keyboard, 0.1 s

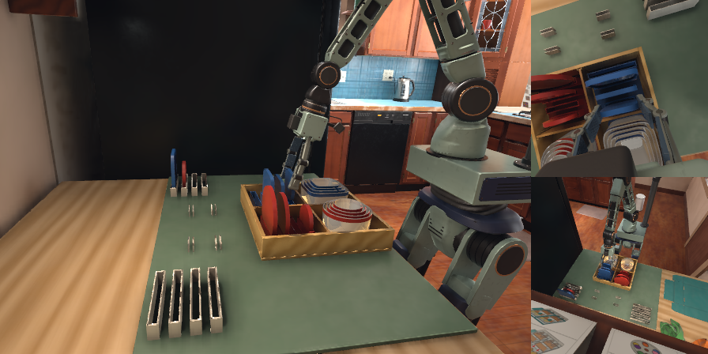R 80 299 895, -26 97 -5, -20 0 98, 74. Base. Camera 408, 1 32 95, 100 -4 0

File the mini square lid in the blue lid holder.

> f7 x10
